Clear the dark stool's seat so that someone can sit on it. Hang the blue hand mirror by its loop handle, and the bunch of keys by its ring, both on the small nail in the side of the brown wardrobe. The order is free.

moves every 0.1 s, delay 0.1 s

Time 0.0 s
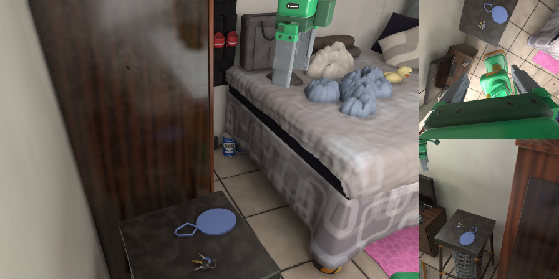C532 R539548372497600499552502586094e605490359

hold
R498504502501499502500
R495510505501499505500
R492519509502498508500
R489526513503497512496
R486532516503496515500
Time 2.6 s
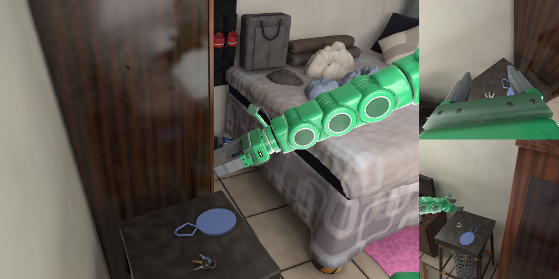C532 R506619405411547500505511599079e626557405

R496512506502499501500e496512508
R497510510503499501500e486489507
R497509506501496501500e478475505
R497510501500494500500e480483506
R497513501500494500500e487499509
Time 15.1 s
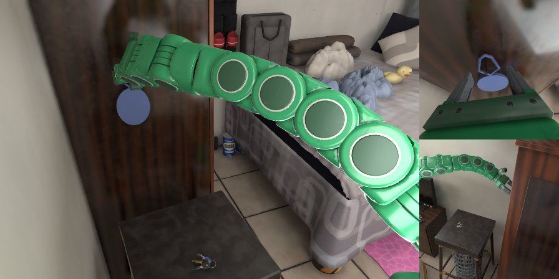C532 R441585469468547582593500536074e517551376

R512505471498497498500
R512506474498496498500
R512510475497495497500
R513513478496492496500
R514516479495490496500
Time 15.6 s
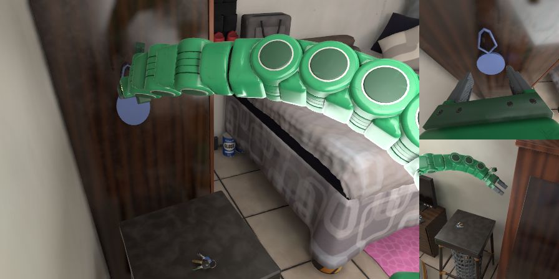C532 R449590452463551578589497545074e536545375

R517519479494489495500
R519524477493487494500
R521528474492484493497e540504524
R522528473492483492500
R521528474492483492500
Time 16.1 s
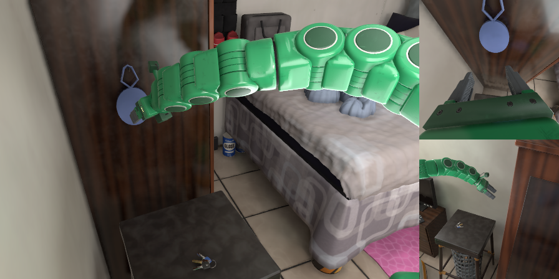C532 R459603438451563561574494567071e556545387

R521526476493484493500
R520525476494485494500
R521526474494484495500
R523528472493483496500
R524529471494482497500
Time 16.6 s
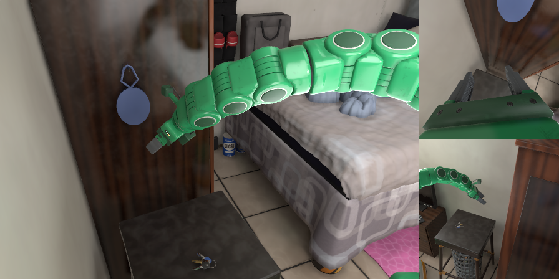C532 R468617425444572541553494584071e569549395

R523527473496482498500
R514516484497488499500e515498508
R506506495e501487501
R502500502498499500500e496484498
Re494485496
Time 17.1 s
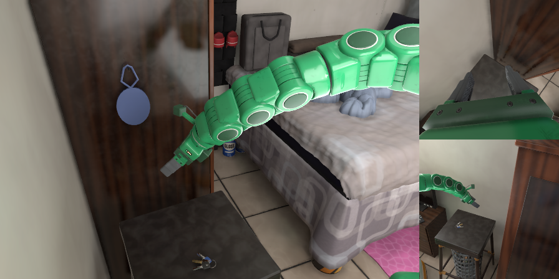C532 R476625415439575525535497594071e579550399

R501501501e493486495
Re492486494
Re492487493
Re492488493
Re492488492
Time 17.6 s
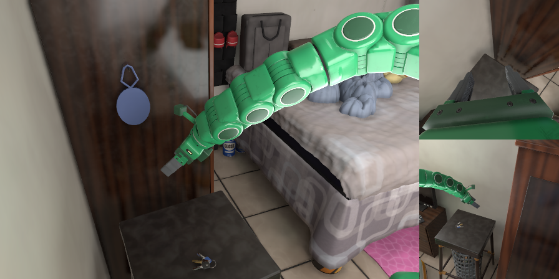C532 R476626416439575525535498594071e574540395

Re492489492
Re493491492
Re493492493
Re493493493
hold
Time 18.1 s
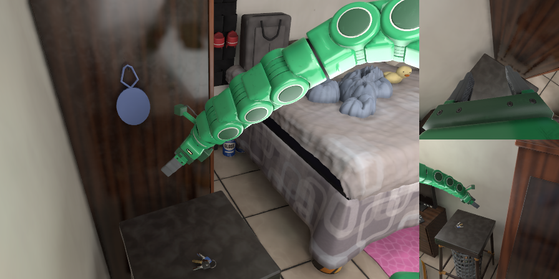C532 R476626416439575525535498594071e571536391

Re494495494
hold
Re494496494
R500500500
R506508493500495501500
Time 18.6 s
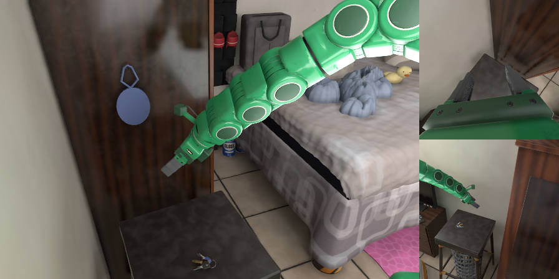C532 R476626416439575525535498594071e568533388

R515519480499488502500
R521526471498483503500
R522527468498481504500
R520524472499482505500
R518521474499484505500e517519519
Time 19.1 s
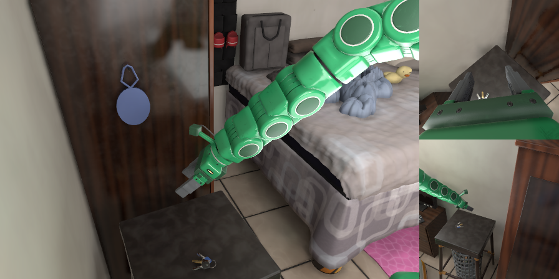C532 R486638403430571506508500600071e576539393

R517520476499485505500e510516514
R518525472498483505500e503519514
R518530469498482506500
R516535469498482507500
R514540470498484506500e482535517
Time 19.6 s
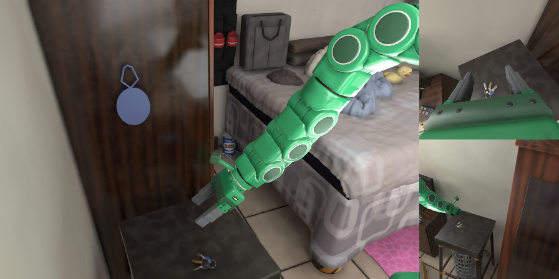C532 R494651390425565486481500598071e576546398

R508537478499488504500e477532512
R501529487499493503500e467523497
R498527491499496501500e459519486
R495527493500497501500e458522481
R491533494e456530480
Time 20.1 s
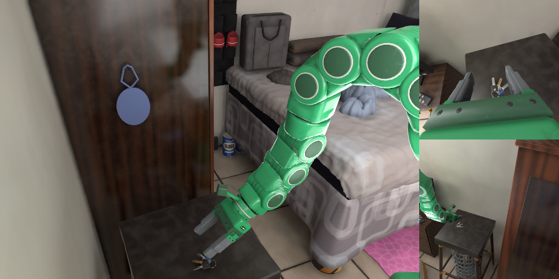C532 R496669381425561473465500594071e560561399

R490536495e459535481
R492528496e468529481
R495517498e479519482
R498509499e487510486
Re493505490
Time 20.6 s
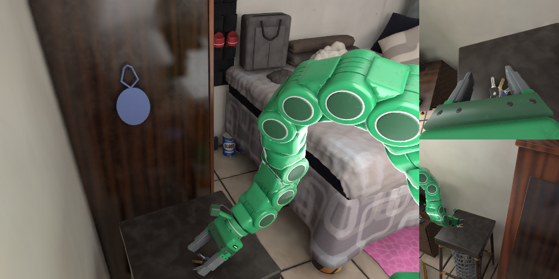C532 R491683379425560472464499593071e540576387

hold
R500500500
hold
hold
R500501500500500500460
R499502500500500500460e496503495
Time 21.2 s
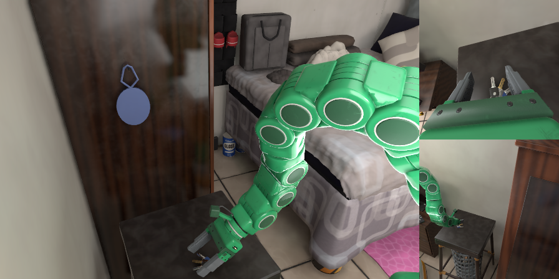C532 R491683379425560472465499594070e539577386

R498504500500500499460e493505491
R498505500500500499468e493506491
R498504501e494507491
R498504501e494508491
R498504500e494508492
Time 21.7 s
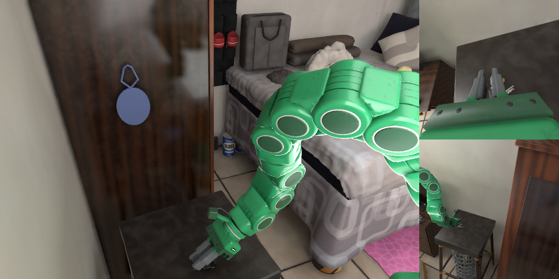C532 R490685379426561472464500593016e536579382

R498504500e495508491
R498504500e495508491
R499505500e495509492
R500505501e496509492
R500505500e496509492
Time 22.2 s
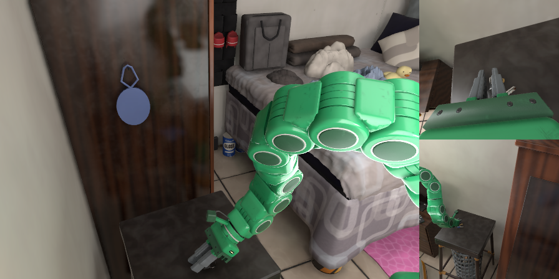C532 R489688379426561472465500593016e533584376

R499505500e496510491
R500505500e497510491
R500505500e497510492
R500505500e497509492
R501500499e501498502
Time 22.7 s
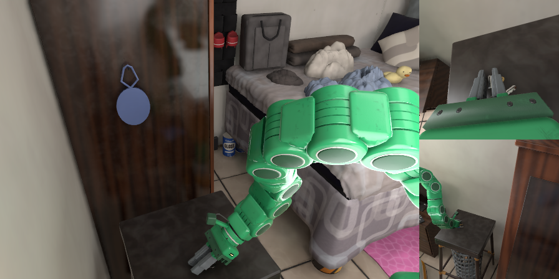C532 R489690380425560472465500594016e532589371

Re501496507
hold
R500500500
hold
hold
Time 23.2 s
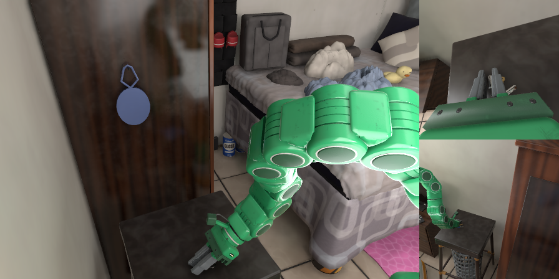C532 R489690379425560472465500594016e532588373

R500500501499500500484
hold
R500500500
hold
hold
hold
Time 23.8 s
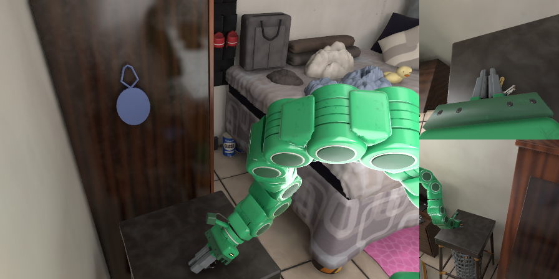C532 R489690380425560471465501594008e532588374

R500491500
R500480500
R499469500501500500500
R498461501e510466487
R496457505503498500500e512462488
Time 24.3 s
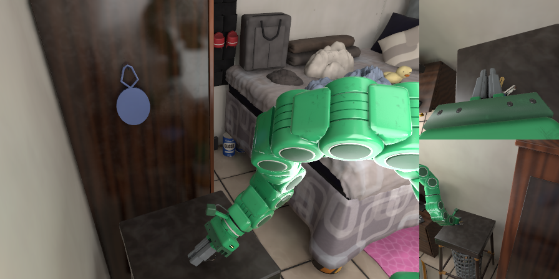C532 R489678380426561472465500594008e535577369

R491454510505497501500e512463487
R487455514508496501500e510466487
R483455518511495502500e508469488
R479457522513495502500e506473490
R478458526514495502500
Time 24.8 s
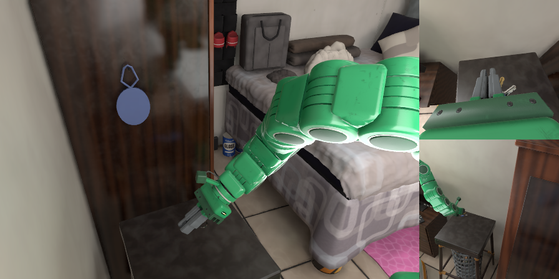C532 R482656387427564475458486590008e539561363

R477458526514494502500
R478458525514494502500
R477457526515494503500
R478458527515494503500e503482504
R477458526515494503500e503482508
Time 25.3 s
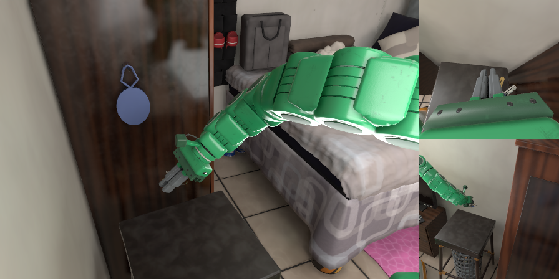C532 R469630403428568486447460575008e542548361

R477458526515494503500
R478458526514494503500
R477457526514493503500
R477457527515493503500
R477457527514494503500
